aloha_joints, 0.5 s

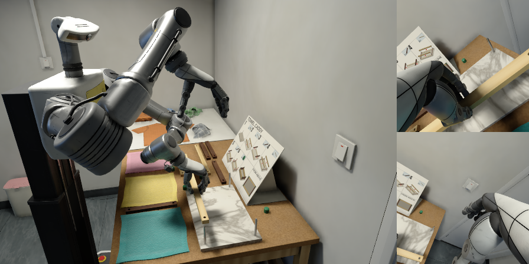R joints 74 78 -28 118 -96 101 -126, 499 -260 515, 0 0 -100, 100 0 0, 104, tips 9 -10 133, 25 112 135, 7 113 135, -11 113 131. L joints 57 12 -83 114 20 -112 108, 480 -101 133, 1 4 -100, -99 -11 -2, 18, tips 16 -32 134, 24 -67 135, 6 -67 135, -12 -66 131. Torso joints 784. Base. Camera 465 -1010 771, 3 92 -39, 100 -4 -2
[0.991, 0.202, -1.449, 1.993, 0.354, -1.959, 1.881, 0.18, 0.016, -0.032, 0.134, 0.024, -0.067, 0.135, 0.006, -0.067, 0.135, -0.012, -0.066, 0.131, 1.283, 1.364, -0.488, 2.058, -1.677, 1.758, -2.203, 1.00, 0.009, -0.010, 0.133, 0.025, 0.112, 0.135, 0.007, 0.113, 0.135, -0.011, 0.113, 0.131, 0.784, 0.000, 0.000, 0.000]

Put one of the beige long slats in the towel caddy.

[1.036, 0.198, -1.500, 1.970, 0.395, -1.917, 1.945, 0.04, 0.014, -0.058, 0.124, 0.024, -0.053, 0.130, 0.006, -0.059, 0.131, -0.011, -0.061, 0.130, 1.280, 1.364, -0.488, 2.061, -1.678, 1.755, -2.201, 1.00, 0.009, -0.010, 0.133, 0.025, 0.112, 0.135, 0.007, 0.113, 0.135, -0.011, 0.113, 0.131, 0.786, 0.000, 0.000, 0.000]
